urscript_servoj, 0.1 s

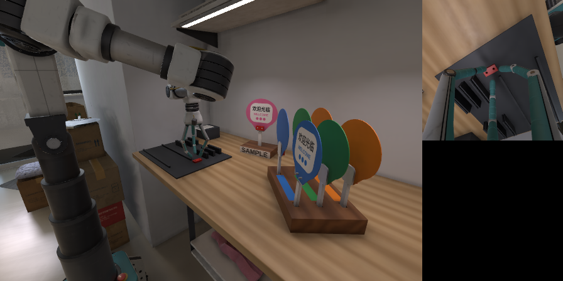R joints 66 37 -91 114 66 -84 -41, 492 -89 870, 1 0 -100, -48 88 0, 35, tips 0 -24 199, 21 12 199, -20 12 200. Torso joints 453. Base. Camera 5 -786 1209, 61 73 -31, 76 -65 -4
servoj([1.1604, 0.6521, -1.5804, 1.9862, 1.1529, -1.4674, -0.7095])
rq_move(204)
set_thumb([0.000, -0.024, 0.199])
set_index([0.021, 0.012, 0.199])
set_middle([-0.020, 0.012, 0.200])
set_torso([0.453])
set_base([0.000, 0.000, 0.0000])

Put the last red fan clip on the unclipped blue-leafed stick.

servoj([1.1524, 0.6492, -1.5854, 1.9762, 1.1432, -1.4585, -0.7129])
set_thumb([0.000, -0.024, 0.200])
set_index([0.021, 0.012, 0.200])
set_middle([-0.021, 0.012, 0.200])
set_base([0.000, 0.000, -0.0001])
